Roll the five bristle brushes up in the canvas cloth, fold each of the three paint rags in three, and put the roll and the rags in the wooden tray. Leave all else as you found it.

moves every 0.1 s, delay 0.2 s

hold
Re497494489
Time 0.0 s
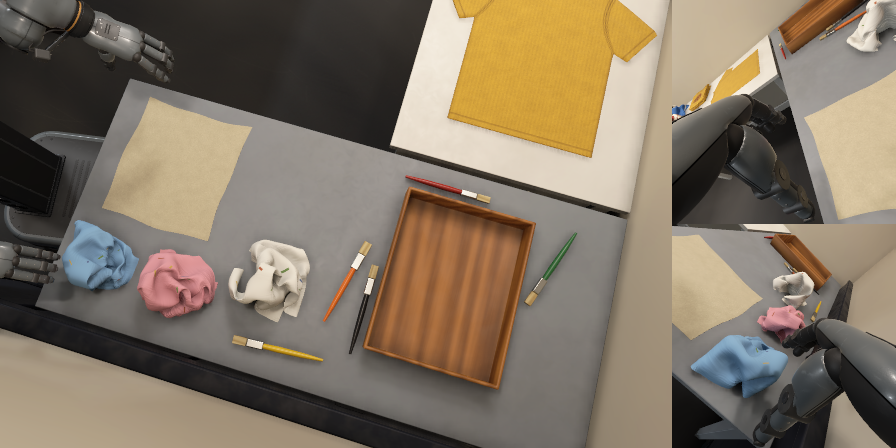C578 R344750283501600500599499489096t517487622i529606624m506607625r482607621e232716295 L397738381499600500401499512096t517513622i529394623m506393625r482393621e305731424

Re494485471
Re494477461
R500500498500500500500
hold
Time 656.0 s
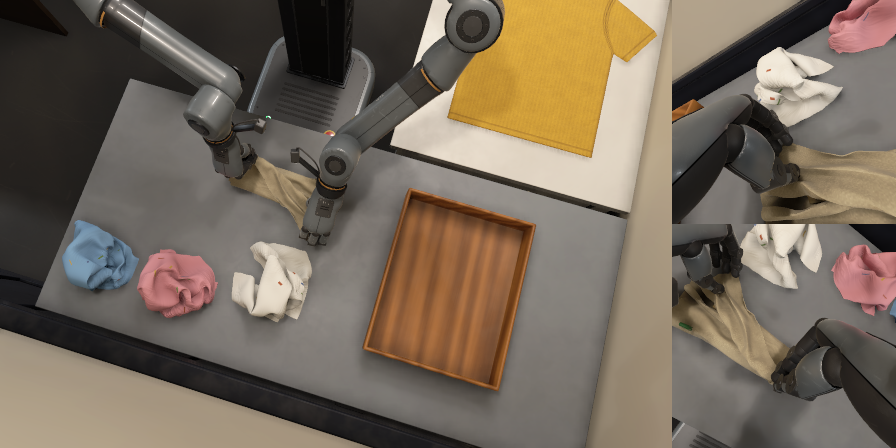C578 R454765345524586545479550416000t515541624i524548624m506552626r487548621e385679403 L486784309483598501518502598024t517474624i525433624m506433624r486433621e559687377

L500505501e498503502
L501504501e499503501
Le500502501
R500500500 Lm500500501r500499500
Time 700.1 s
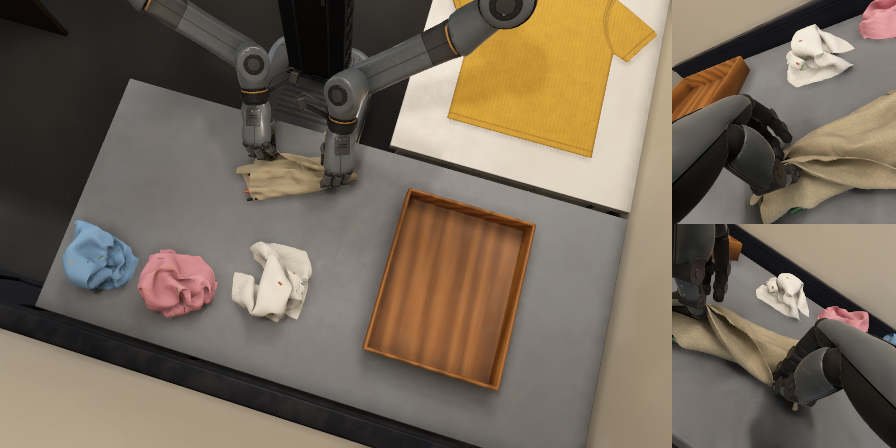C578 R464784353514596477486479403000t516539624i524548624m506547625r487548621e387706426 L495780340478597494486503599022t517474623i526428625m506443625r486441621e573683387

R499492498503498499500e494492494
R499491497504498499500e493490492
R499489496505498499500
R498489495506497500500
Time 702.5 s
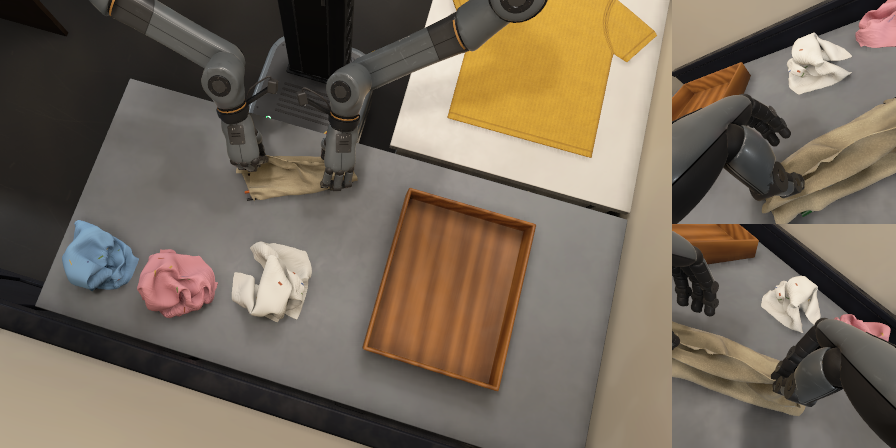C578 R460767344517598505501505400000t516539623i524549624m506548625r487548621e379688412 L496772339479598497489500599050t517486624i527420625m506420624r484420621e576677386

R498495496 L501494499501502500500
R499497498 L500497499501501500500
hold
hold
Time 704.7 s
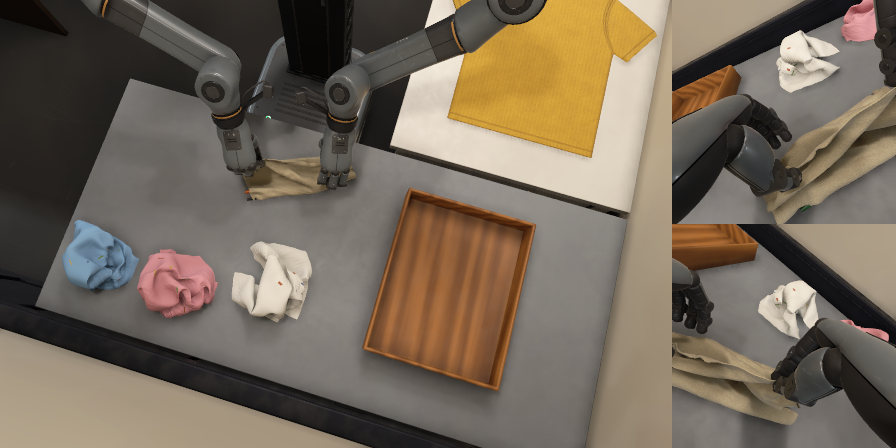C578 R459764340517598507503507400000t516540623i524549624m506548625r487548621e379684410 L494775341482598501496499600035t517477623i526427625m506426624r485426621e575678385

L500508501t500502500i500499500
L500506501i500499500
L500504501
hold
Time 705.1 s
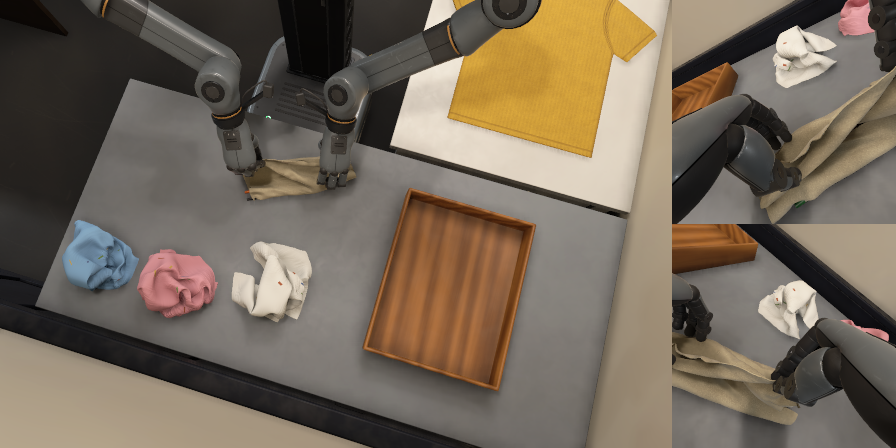C578 R459764340517598507503507400000t516540623i524549624m506548625r487548621e379685410 L494778341483598500497499600035t517478623i526427625m506427624r485426621e574680385

hold
L500500500
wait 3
Lt500499500i500502500m500501500r500501500
Lt500495500i500505500m500505500r500505500
hold
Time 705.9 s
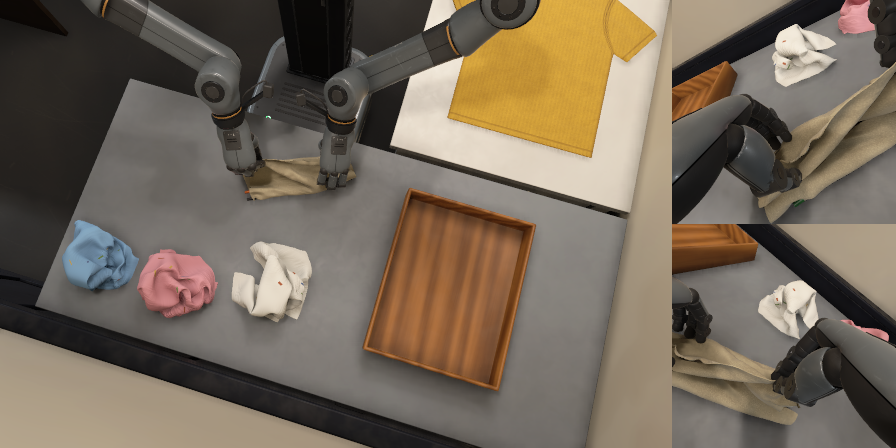C578 R459764340517598507503507400000t516540623i524549624m506548625r487548621e379685410 L494779341483598500497499600036t517479623i526427625m506427624r485426621e574681385

Li500505500m500505500r500505500
Lt500497500i500505500m500505500r500505500
Lt500497500i500505500m500505500r500505500
Lt500496500i500505500m500505500r500505500
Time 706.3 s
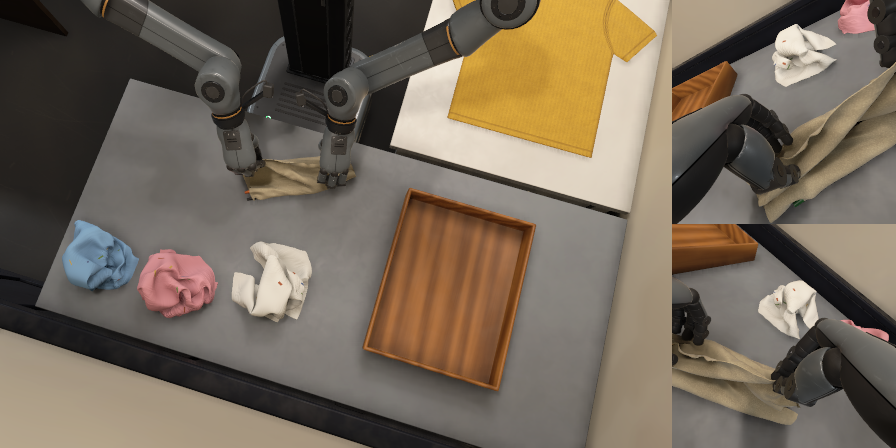C578 R459764340517598507503507400000t516540623i524549624m506548625r487548621e379685410 L494779342483598500497499600025t517474623i525433625m506432624r486432621e574681385

Li500505500m500505500r500505500
Lt500496500i500505500m500505500r500505500
Lt500496500i499505500m500505500r500505500
Lt500496500i499505500m500505500r500505500
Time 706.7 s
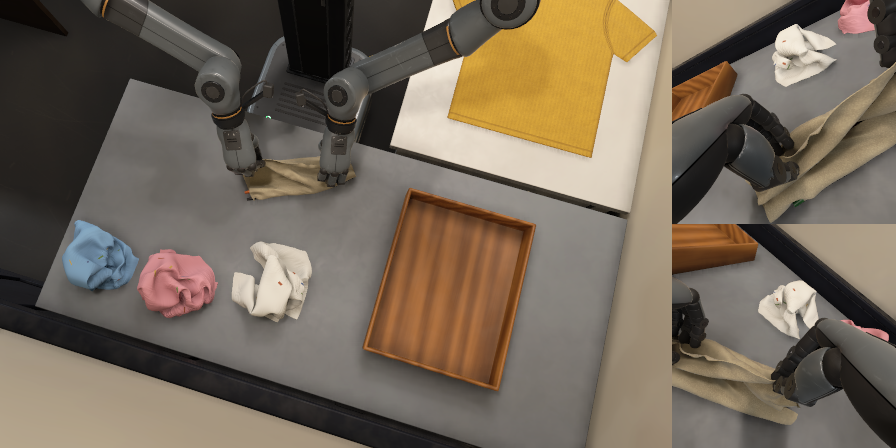C578 R459764340517598507503507400000t516540623i524549624m506548625r487548621e379685410 L494779341483598500497499600015t517471623i525439625m506439625r486438621e574681385

Lt500496500i499506500m500505500r500505500
Lt500496500i499506500m500505500r500505500
Lt500496500i499506500m500505500r500505500
Lt500495500i499506499m500505500r500505500
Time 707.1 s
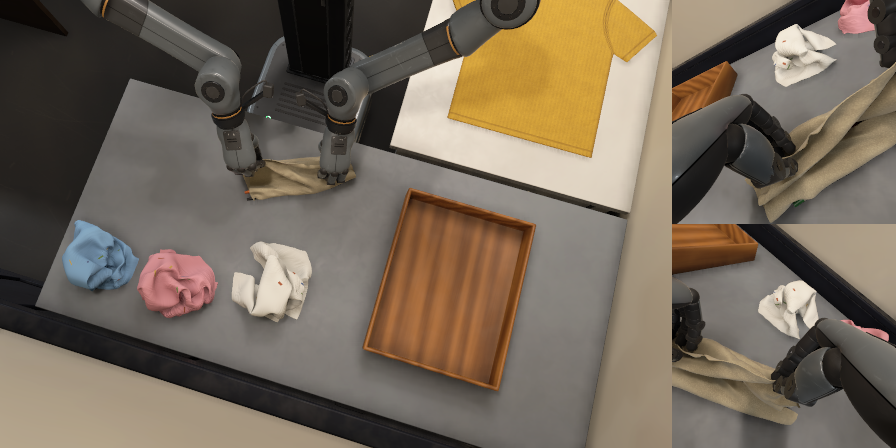C578 R459764340517598507503507400000t516540623i524549624m506548625r487548621e379685410 L494779341483598500497499600004t517466624i524445625m506445625r487444621e574681385

Lt500495500m500505500r500505500
Lt500494500m500504500r500504500
Lt500493500
Lt501489496i499507497m500504498
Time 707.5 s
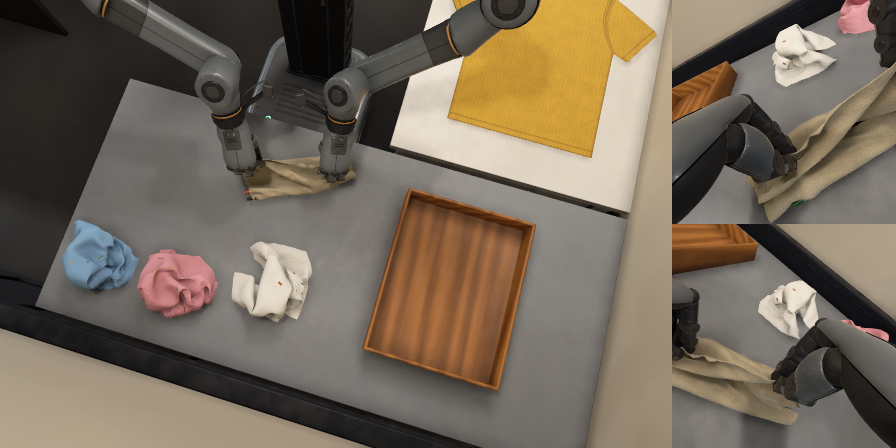C578 R459764340517598507503507400000t516540623i524549624m506548625r487548621e379685410 L494779341483598500497499600000t517463624i524449625m506450625r487450621e574681385

Lt502479492i499514495m500508496
Lt504470486i498519491m500510494
hold
hold
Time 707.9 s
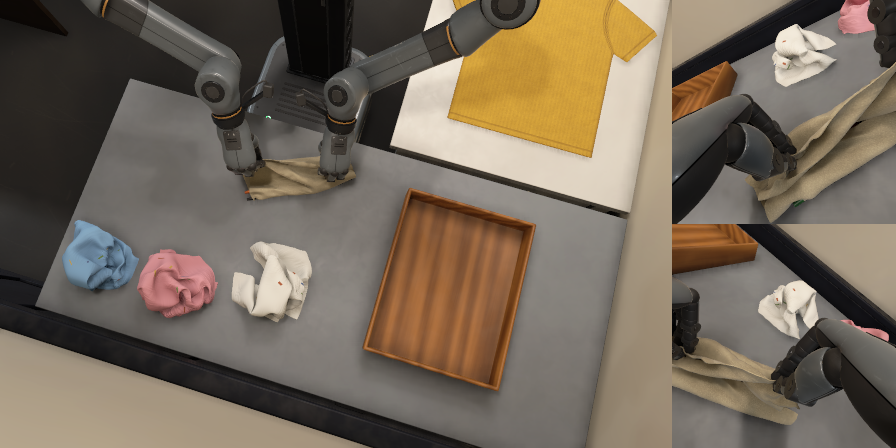C578 R459764340517598507503507400000t516540623i524549624m506548625r487548621e379685410 L494779341483598500497499600000t517462624i524449625m506452625r487452621e574681385

hold
Lm500508496
hold
L500500499
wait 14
L500498500
L500496499
L500493499
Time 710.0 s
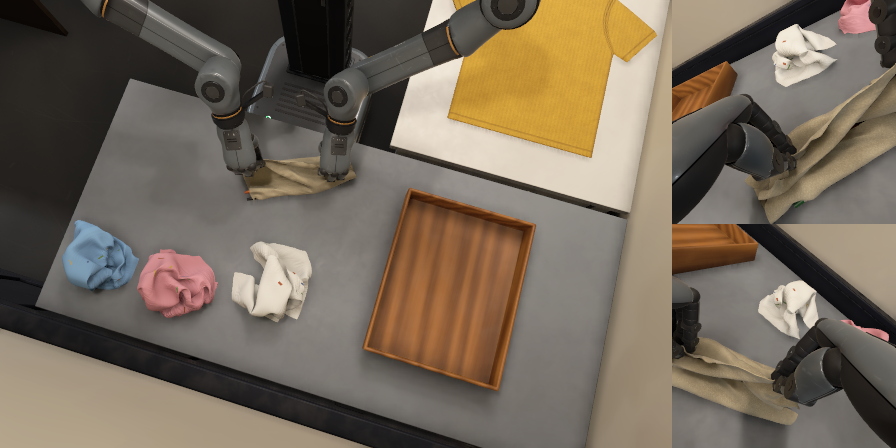C578 R459764340517598507503507400000t516540623i524549624m506548625r487548621e379685410 L494779341483598500497499600000t517462624i524449625m506453625r487452621e574681385

L501491499
R500500499 L502490498
R500500498 L502490497
R499499496500499500500 L502490495501499500500
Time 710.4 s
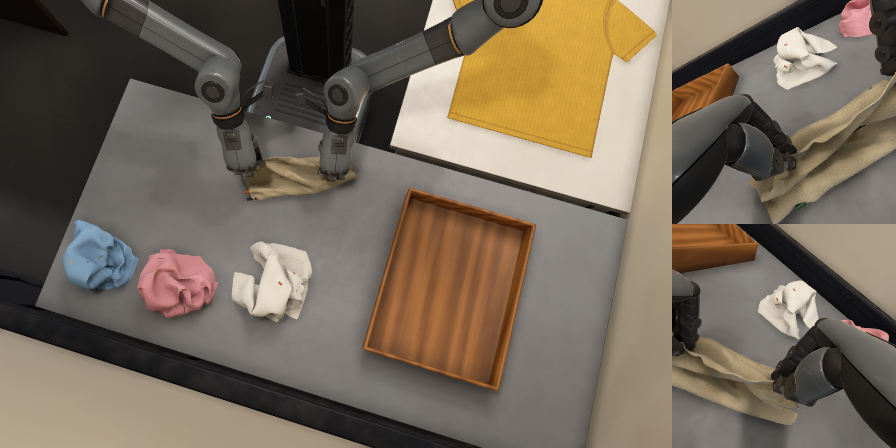C578 R459763340517598507503507400000t516540623i524549625m506548625r487548621e379685410 L494776341483598500497499600000t517462624i524449625m506453625r487452621e575679385

R499499493 L502490494
R498500491500499500500 L503490493501499500500
R499500491500499500500 L503491493501499500500
R499500491500499500500 L503491494501499500500
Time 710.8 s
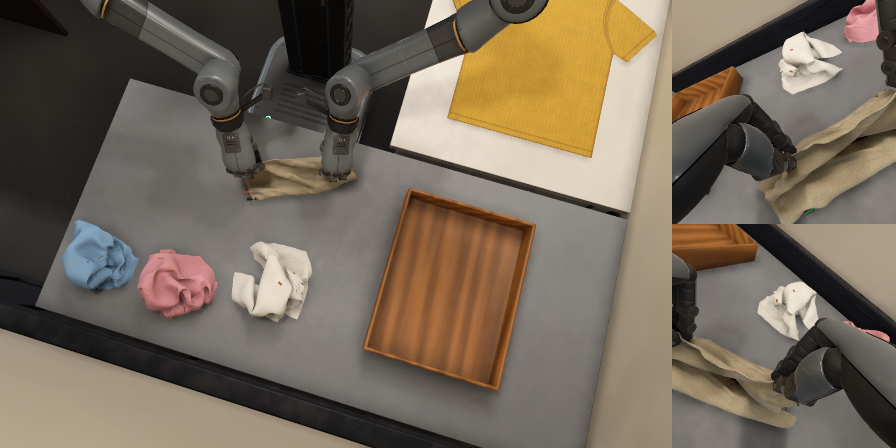C578 R459763338517598507503507400000t516541623i524550625m506549625r487548621e379684409 L495772339483598501496499600000t517462624i524449625m506453625r487452621e576676385

R499499492500498500500 L504491494501499500500
R499499494 L503493495501499500500
R499500496 L502495497e500493497
R499500497t504524489 L501497498
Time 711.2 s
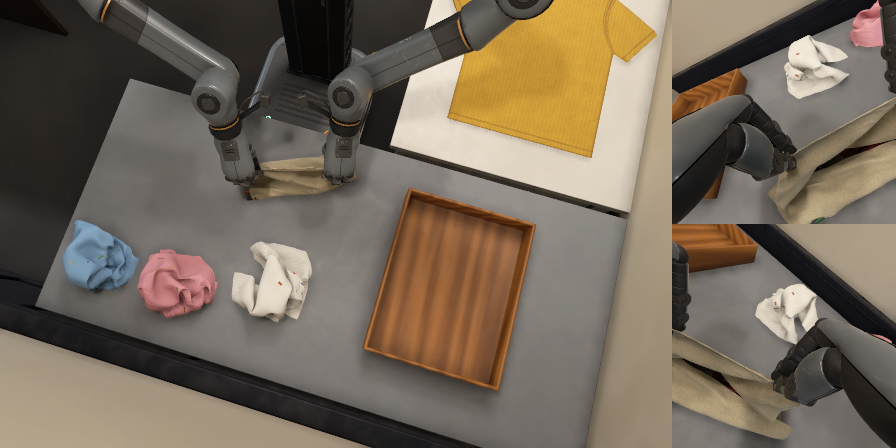C578 R458764335517598508505507400000t516541623i524550625m506549625r487548621e381683408 L496769336482598502495497600000t517462624i524449625m506453625r487452621e577673384

R499500499
hold
hold
hold
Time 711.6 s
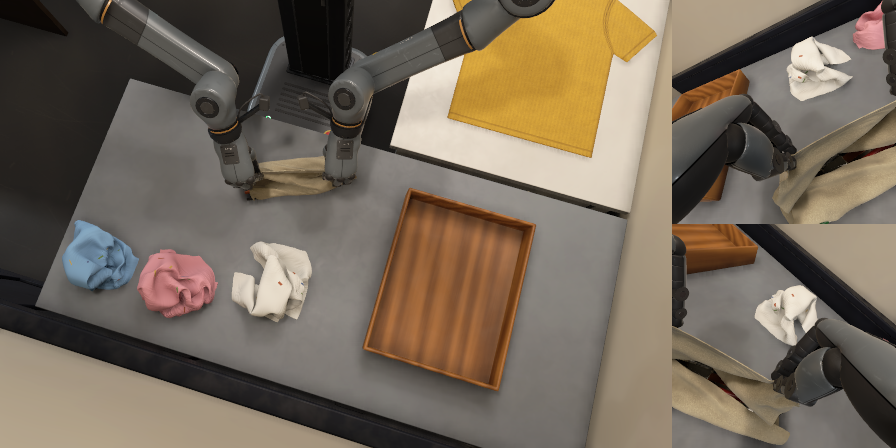C578 R458763333517598508506507400000t516541623i524550625m506549625r487548621e381683407 L497767335482598502494496600000t517462624i524449625m506453625r487452621e577671384

hold
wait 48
R499499499 L500498498
R499499497499500500500 L500496496499500500500
R498499495498501500500 L499494493
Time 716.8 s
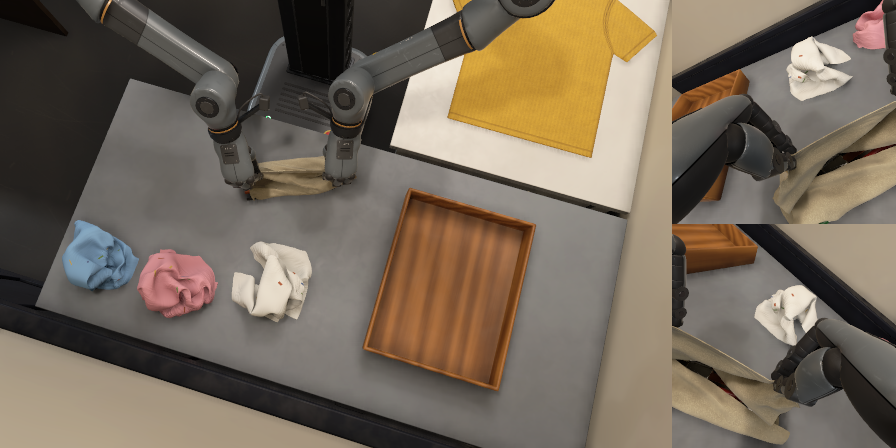C578 R458763333517598508506507400000t516541623i524550625m506549625r487548621e381683407 L497767335482598502494496600000t517462624i524449625m506453625r487452621e577671383

R498499495497502500500 L498493490499501500500
R498498494497501500500 L498491489498502500500
R498498494497501500500 L498491489498502500500
R498498493496502500500 L498492488498502500500
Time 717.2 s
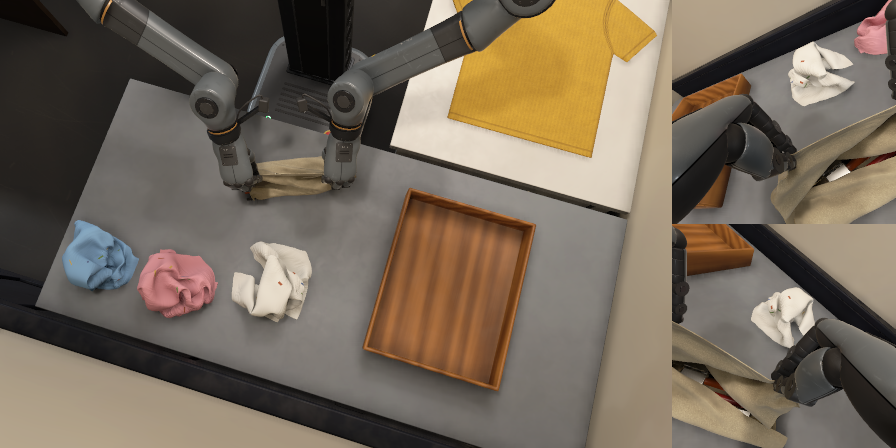C578 R458763331517598505504504400000t516541623i524550625m506549625r487548621e381684407 L496764332482598501495498600000t517462624i524449625m506453625r487452621e577670383

R498500493496502500500 L498493487497502500500
R498500493496503500500 L498495487496502500500
R497500493495503500500 L497498487496503500500
R497501493495503500500e502504502 L497499487495504500500
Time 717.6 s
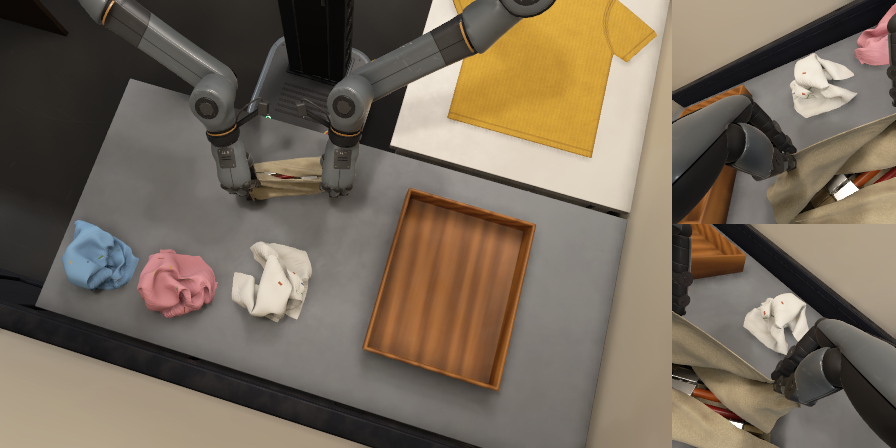C578 R457762328517599499502499400000t516541623i524550625m506549625r487548621e382685408 L495761327483598498498501600000t517462624i524449625m506453625r487452621e576669382

R497502493496503500500 L497498488495503500500
R498501494496503500500 L498499491496502500500
R498500497497502500500 L499499494498502500500
R499500499 L500499497499501500500
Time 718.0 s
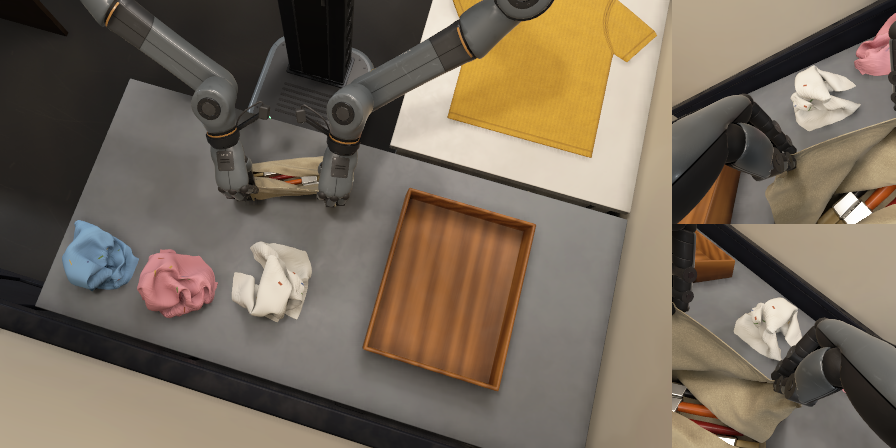C578 R456763324517598492498492400000t516540623i524550625m506549625r487548621e383687409 L494760321483598492502508600000t517462624i524449625m506453625r487452621e575670381

hold
L500500500
hold
hold
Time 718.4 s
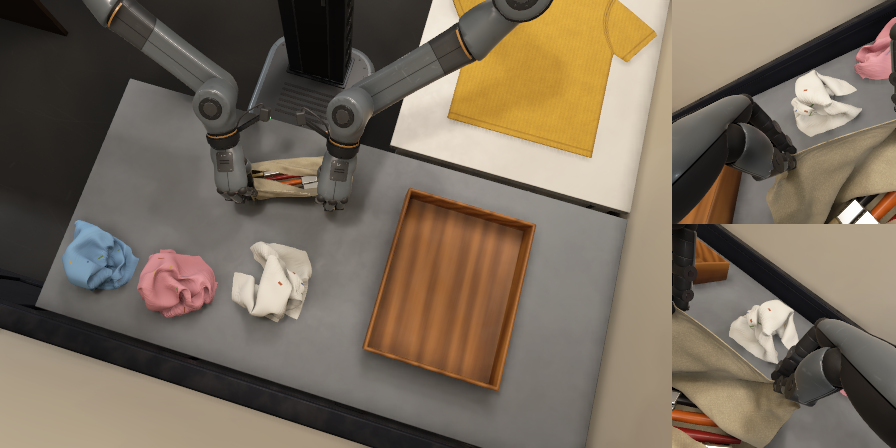C578 R456763323517598489496490401000t516540623i524549625m506549625r487548621e384688410 L494760319483598491504510599000t517462624i524449625m506453625r487452621e575671381

hold
hold
hold
hold
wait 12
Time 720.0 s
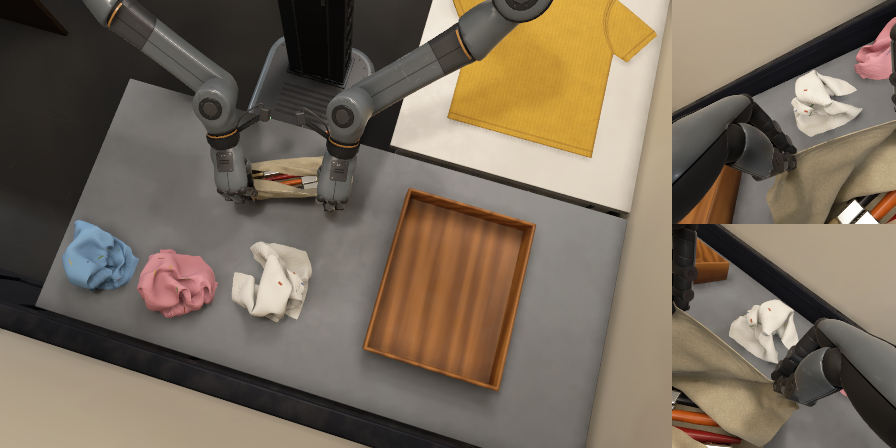C578 R456763323517598489496490401000t516540623i524549625m506549625r487548621e384688410 L494760319483598491504510599000t517462624i524449625m506453625r487452621e575671381

hold
hold
hold
hold
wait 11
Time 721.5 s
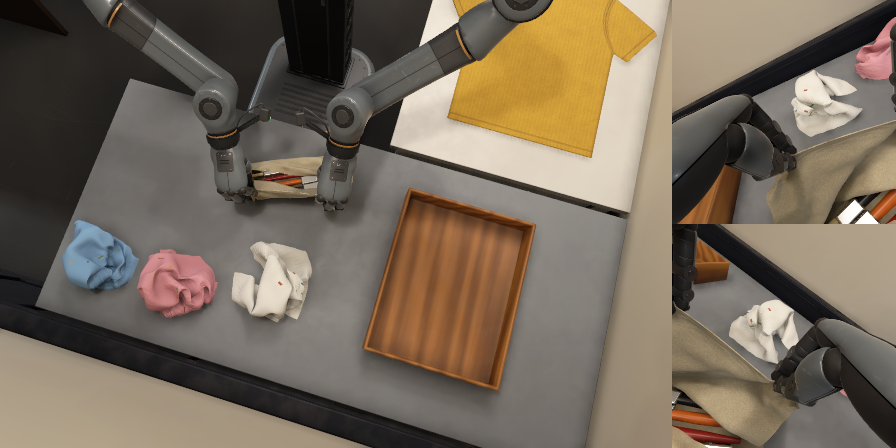C578 R456763323517598489496490401000t515540623i524549625m506549625r487548621e384688410 L494760319483598491504510599000t517462624i524449625m506453625r487452621e575671381

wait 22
R499499499499501500500 L500500497499501500500
R499497497499502500500 L499501494499502500500
R498495495498503500500 L497502490498503500500e496501496
R498493494498503500500 L497502485497503501500e494502495
R499493494498504501500 L496503484497504501500
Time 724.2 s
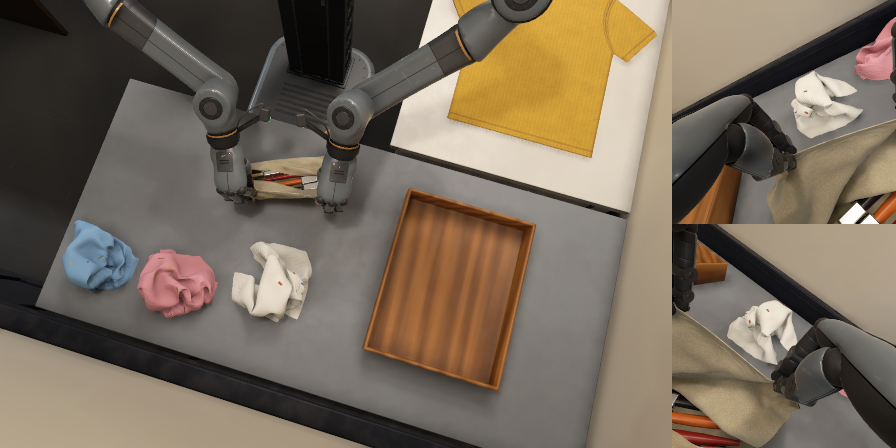C578 R456762323517598488494489401000t516540623i524549625m506549625r487548621e384689410 L493760318482598490505511599000t517462624i524449625m506453625r487452621e574671381

R499492493497504501500 L496503485498504500500
R498493494497504500500 L496503485498504500500
R498494494497504500500 L496502485497504501500
R497496492498504500500 L495502485498504501500
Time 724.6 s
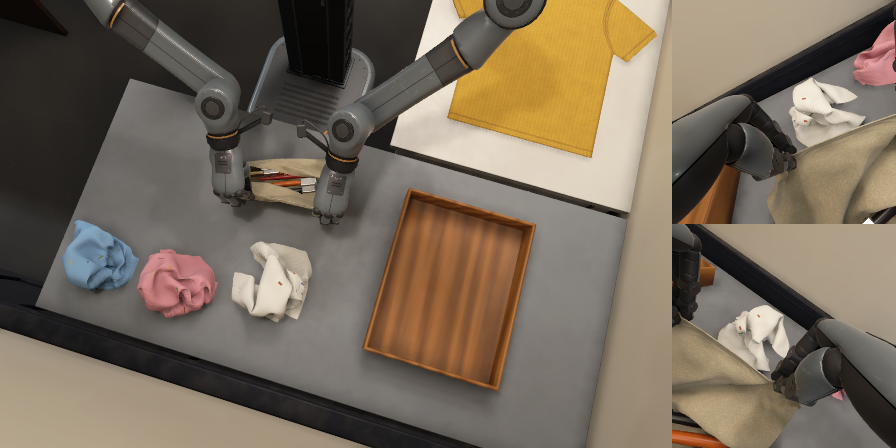C578 R455759320515597483489485402000t516541623i524549625m506549625r487548621e385689409 L492762311481597487511515598000t517462624i524449625m506453625r487452621e572673379

R497497491499504500500 L495503485498504500500
R497498491499504501500 L495503486498505500500
R497499491499504501500 L496502486499505500500
R497500491499504500500 L496501486499504500500
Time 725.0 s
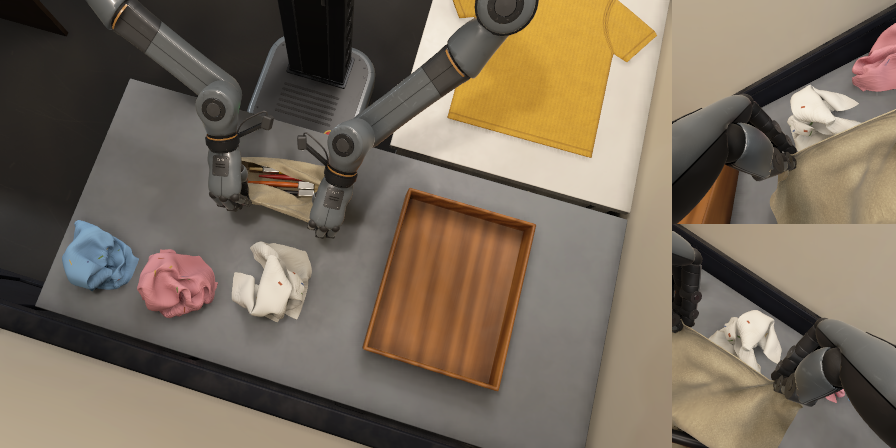C578 R454757316514597480483482403000t516541623i524549625m506549625r487548621e386690409 L490763304480597485517518597000t517462624i524449625m506453625r487452621e569675377

R497500491498504500500 L496502487499504500500
R496499491498504500500 L496502487499504500500
R496499492499504500500 L496502487499503501500
R497499493500503500500e504497495 L497501489499503501500
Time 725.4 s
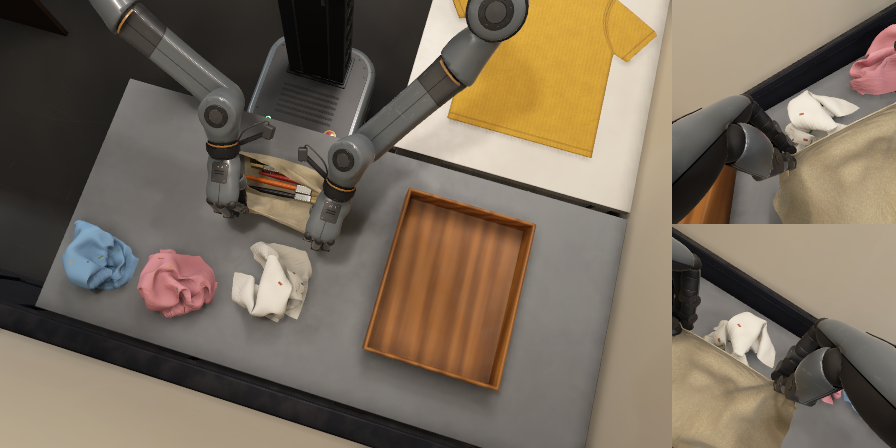C578 R453757312512597477477480405000t516541623i524550625m506549626r487548621e390690408 L488764298479597486523519595000t517462624i524449625m506453625r487452621e565677375

R498499495500502501500 L498501493499502500500
hold
R500500500499501500500
hold
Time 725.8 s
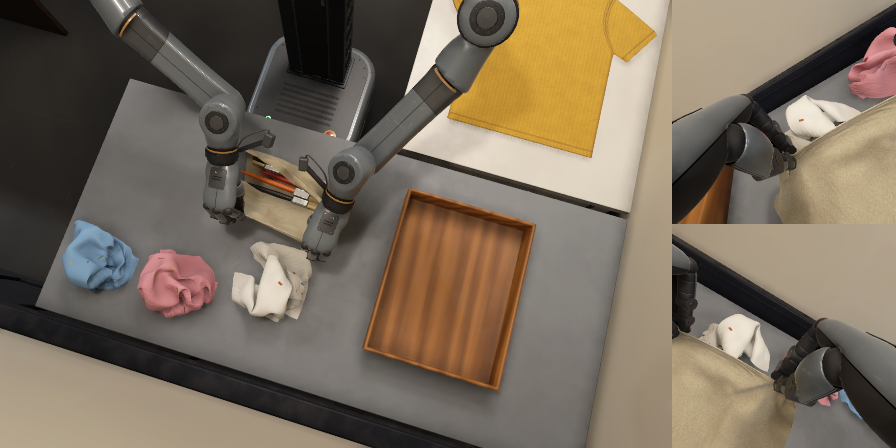C578 R451757309511596476473480406000t516541623i524550625m506550626r487548621e392690406 L486765294478596485527521594000t517462624i524449625m506453625r487452621e562679374

R500499501
L500500500
hold
hold
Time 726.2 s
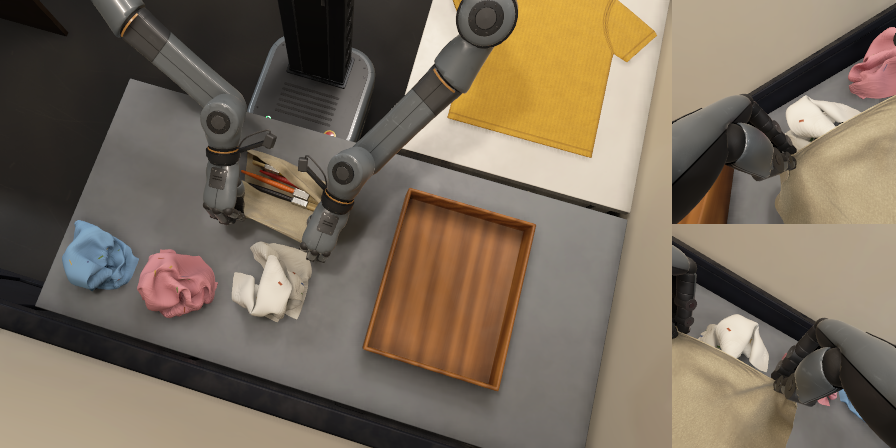C578 R451757309511596475472479406000t516541623i524550625m506550626r487548621e392690406 L486765293478596485527521594000t517462624i524449625m506453625r487452621e562679374

hold
hold
hold
hold
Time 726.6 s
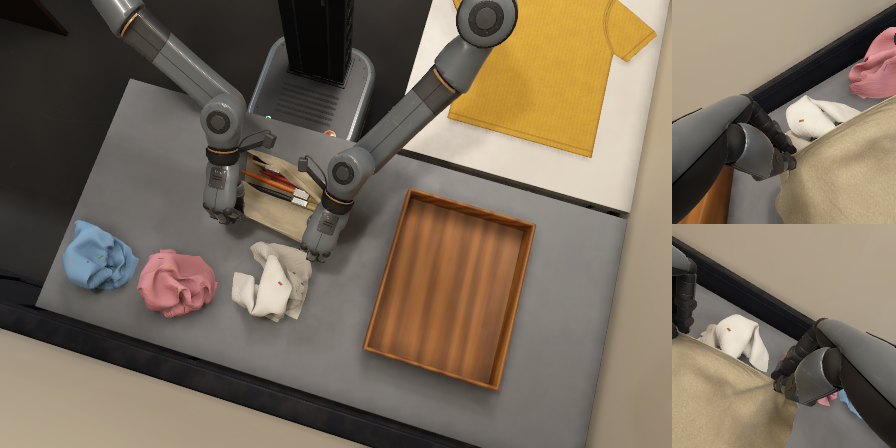C578 R451757309511596475472479406000t516541623i524550625m506550626r487548621e392690406 L486765293478596485527521594000t517462624i524449625m506453625r487452621e562679374

hold
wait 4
R499502499
R499505498499500500500
R499509496497500501500 L500501501
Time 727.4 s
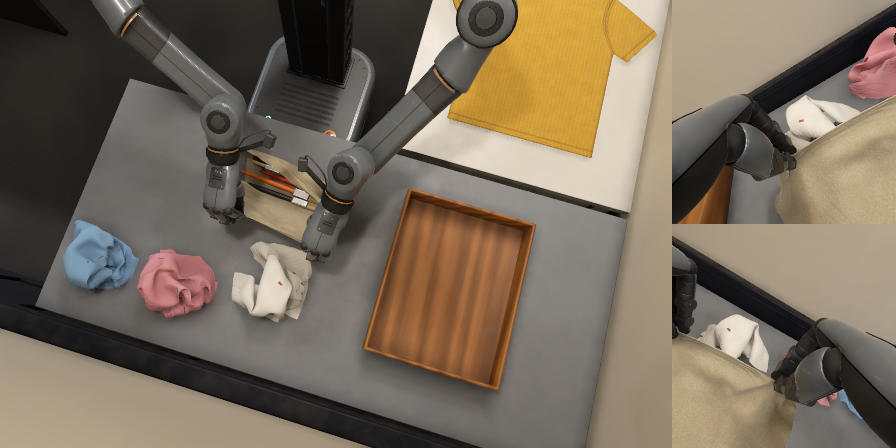C578 R451757309511596475472479406000t516541623i524550625m506550626r487548621e392690406 L486765293478596485527521594000t517462624i524449625m506453625r487452621e562679374

R499511495497500501500 L500501502e500498499
R499512495497500501500 L500501502
R499512495496500501500 L500501502
R499512495496499501500
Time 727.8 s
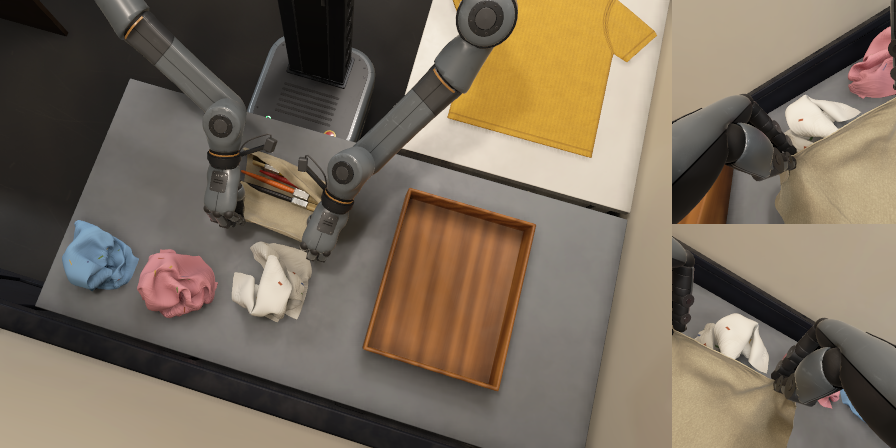C578 R451760307510596472472476407000t516541623i524550625m506550626r487548621e394692407 L486765294478596485527521594000t516462624i524449625m506453625r487452621e562679374

R499512494496500501500 L499500502
R499512494496500501500 L499501502
R499512495496500501500 L500501502
R499509497
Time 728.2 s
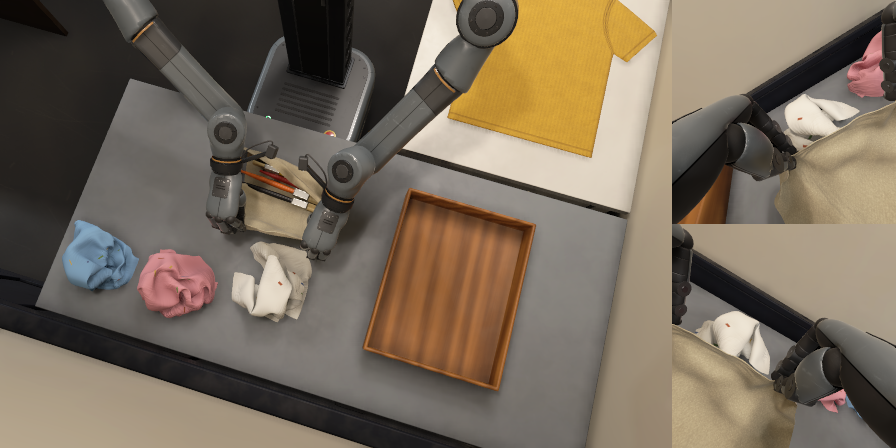C578 R450765304509594468473471408000t516541623i524550625m506550626r487548621e399695407 L486766294478596485527521594000t516462624i524449625m506453625r487452621e562679374

R500506498498500501500 L500500501
hold
hold
hold
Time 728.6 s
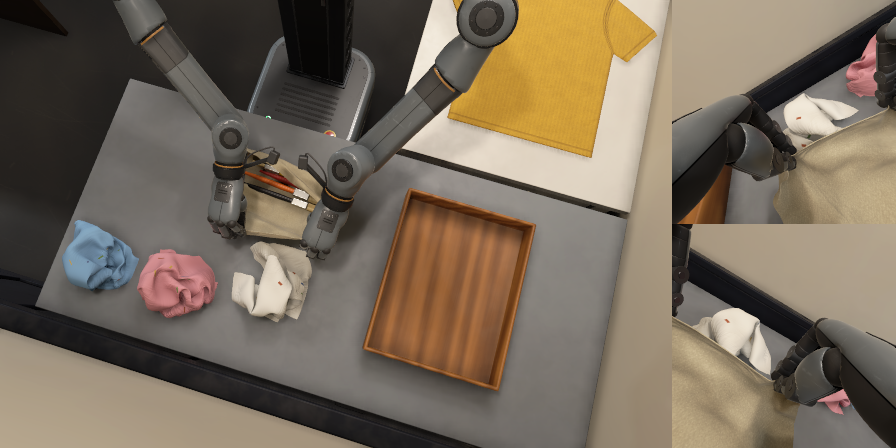C578 R450770302507593463473466410000t516541623i524550625m506550626r487548621e403697408 L486766295478596485527521594000t516462624i524449625m506453625r487452621e563679374

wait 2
Rt504522490i499485493m500491495r500501500
Rt503510495i500497498m500501497r499508501
Rt502492500i501512500m500516501r499514501
Rt501483501i502518501m500518499r499516500
Rt501480502i502520500m500517499
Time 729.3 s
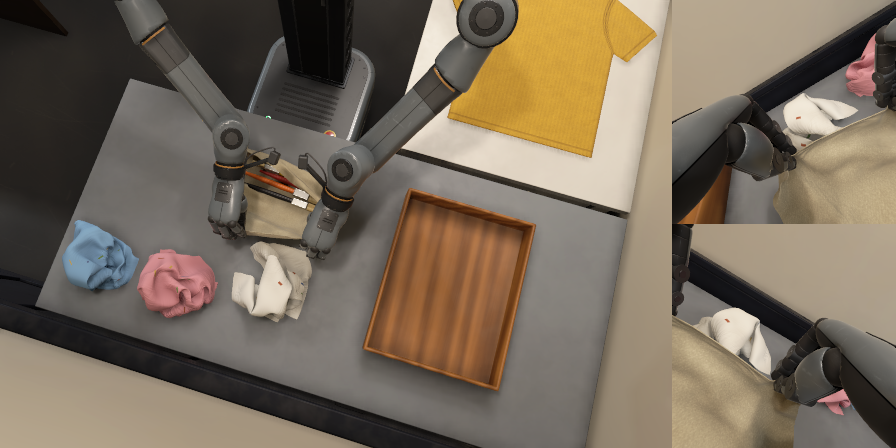C578 R450770302507592463473465410000t516541622i524551625m506550625r487550621e404697408 L486766295478596485527521594000t516462624i524449625m506453625r487452621e563679374

Rt500487501i501511500m500508499r499509499
Rt500495500r499506500
hold
Rt500501500i500499500
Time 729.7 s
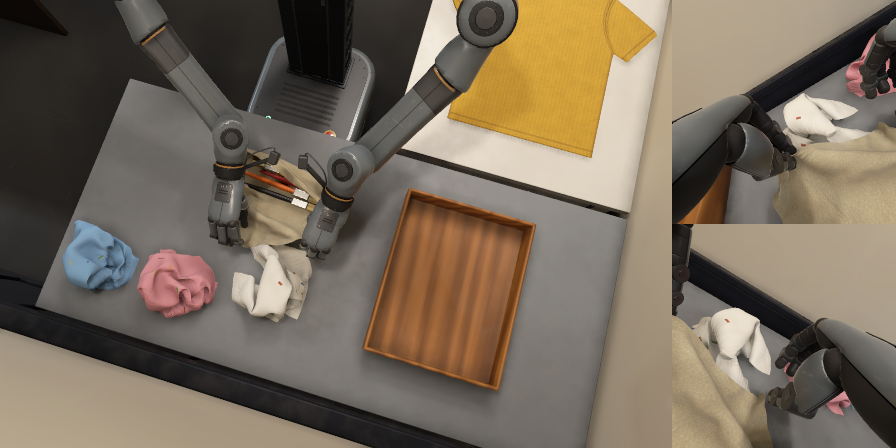C578 R450770302507592462473465410030t517524624i526571625m506570624r486566621e404697408 L486766295478596485527521594000t516461624i524449625m506453625r487452621e563679374

Rr500501500
R500499501
hold
R499498501501500499500
R497495503503500499500
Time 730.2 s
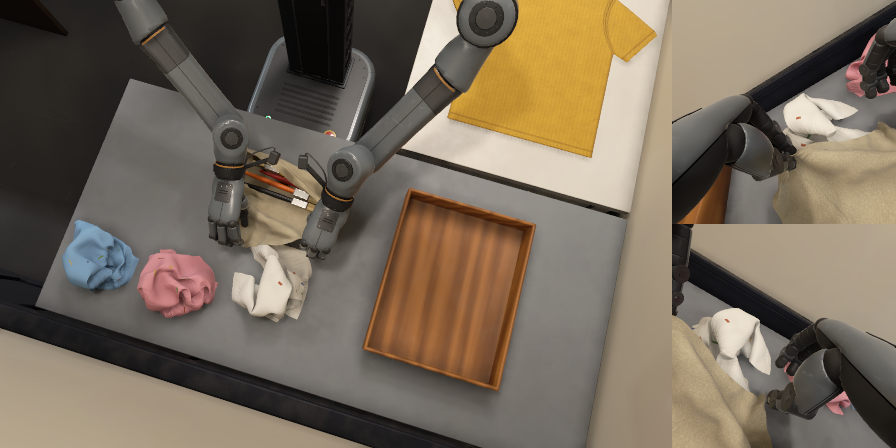C578 R450770302507592462473465410030t517524623i526570625m506570624r485570621e403697408 L486766295478596485527521594000t516462624i524449625m506453625r487452621e563679374

R495491504505500499500
R493487505506500498500e481490498
R492485507507500497500e479488497
R491486508508500497500
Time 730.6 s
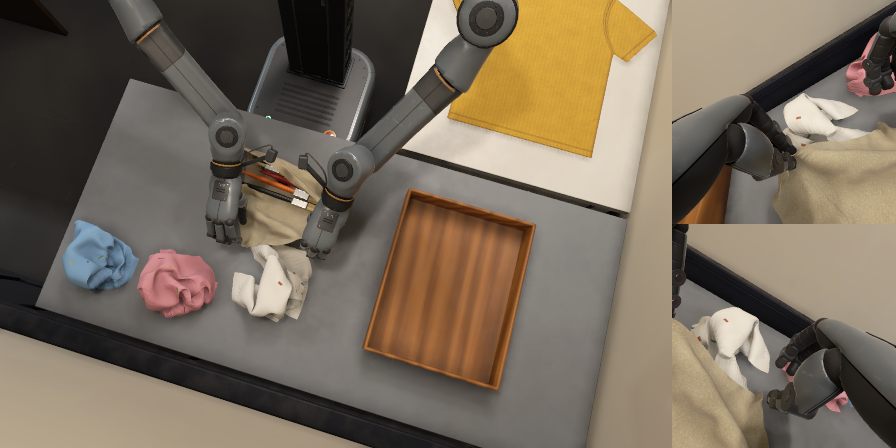C578 R449768303508594466473470409030t517524624i526570625m506570624r485570621e400696408 L486766295478596485527521594000t516462624i524449625m506453625r487452621e563679374

R491489510508500498500
R491495516508500498500
R491500521507500498500
R490503524506500498500
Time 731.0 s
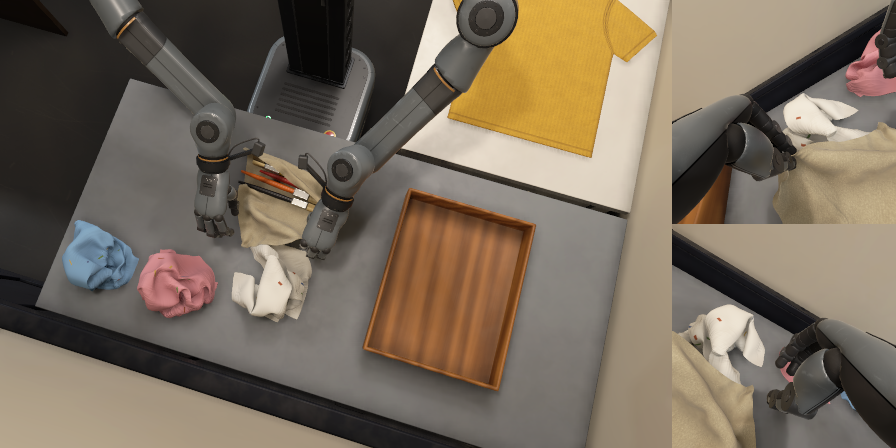C578 R445762307512597477472481406030t517524624i526570625m506570624r485570621e391691407 L486766295478596485527521594000t516462624i524449625m506453625r487452621e563679374

R490504525506500498500
R489505525506500499500e481495510
R490505525506500499500
R492505525506500498500
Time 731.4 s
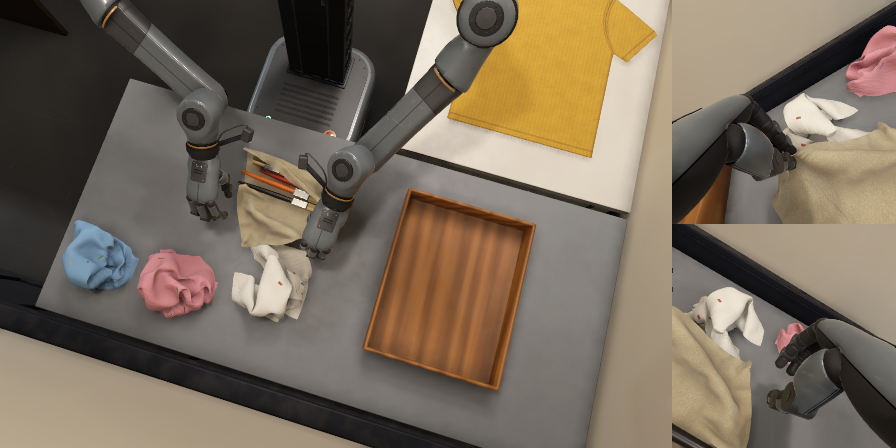C578 R442762316514598486472490405030t517524624i526570625m506570624r485570621e382690412 L486766295478596485527521594000t516462624i524449625m506453625r487452621e563679374

R494507526
R498508526502500500500
R501510526
R502510526e493504512
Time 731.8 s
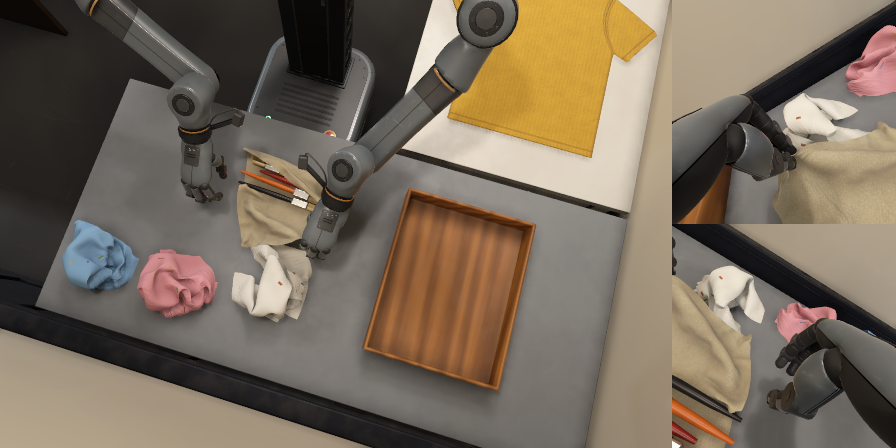C578 R437765328516598494471499404030t517524624i526570625m506570624r485570621e375689417 L486766295478596485527521594000t516462624i524449625m506453625r487452621e563679374

R502510525e493503512
R501508521
R502505514
R501503507
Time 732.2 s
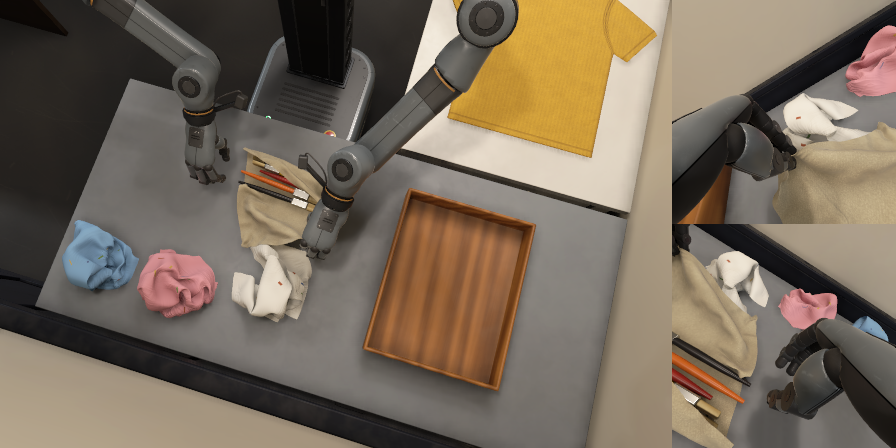C578 R438770340516599495471500404030t517524624i526570625m506570624r485570621e372691423 L486766295478596485527521594000t516462624i524449625m506453625r487452621e563679374

R500501502
hold
hold
R503501503
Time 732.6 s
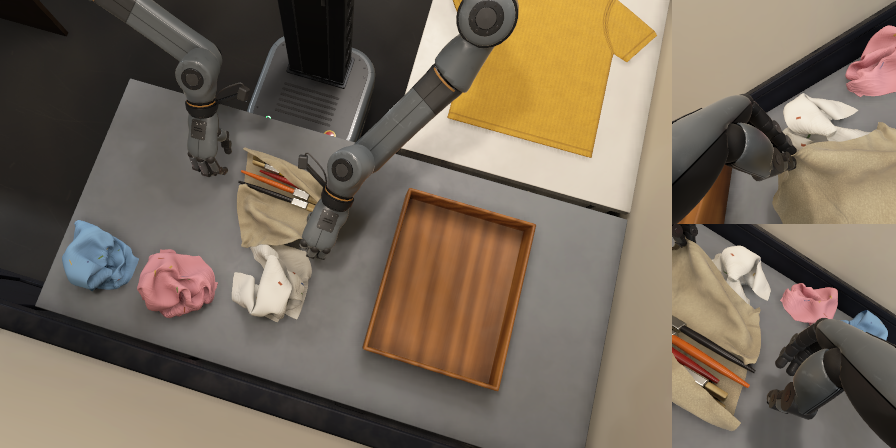C578 R438771344516599495471500404030t517524624i526570625m506570624r485570621e371692425 L486766295478596485527521594000t516462624i524449625m506453625r487452621e563679374

R507502506
R511505511500500501500
R515506514
R517507516501500501500
R516507515501500502500e508506499
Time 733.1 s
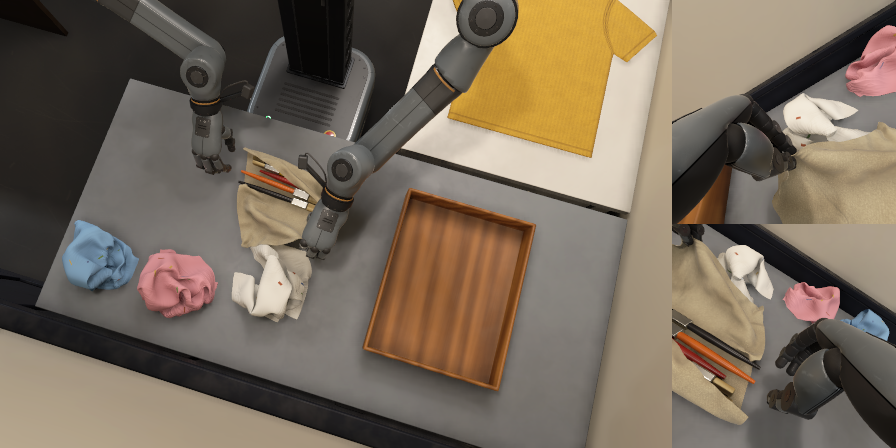C578 R440772347516599495471500404030t517524624i526570625m506570624r485570621e372694426 L486766295478596485527521594000t516462624i524449625m506453625r487452621e563679374

R514509513e507505498
R511509509e507507500
R507511506
R505511504
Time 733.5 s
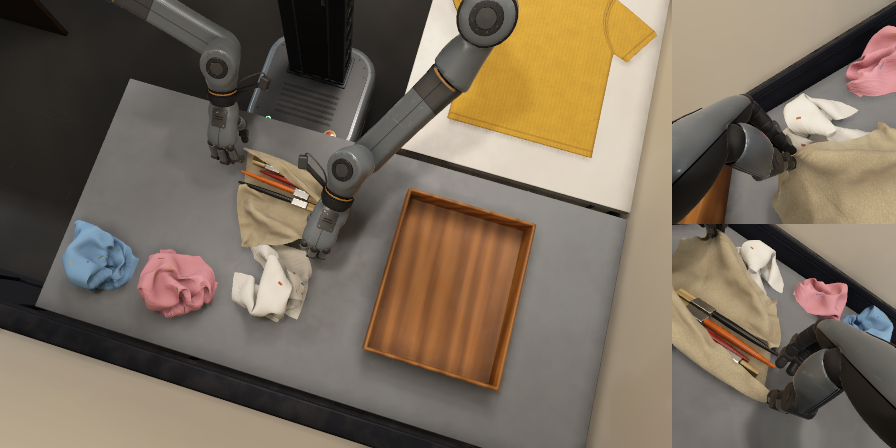C578 R447775353514599496471500404030t517524624i526570625m506570624r485570621e376697426 L486766295478596485527521594000t516462624i524449625m506453625r487452621e563679374

R503511502
R502510502
R501509501
R500508500
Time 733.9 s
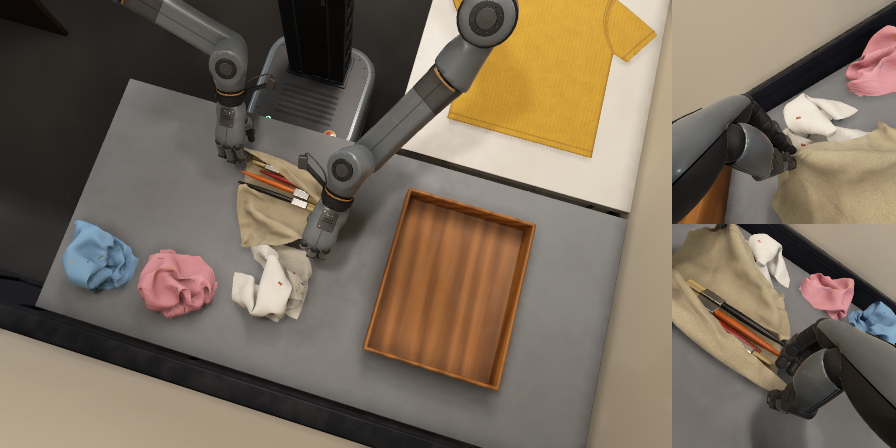C578 R450780355513599496471500404030t517524624i526570625m506570624r485570621e379700427 L486766295478596485527521594000t516462624i524449625m506453625r487452621e563679374

R500506500
R500504500
R500502500
hold
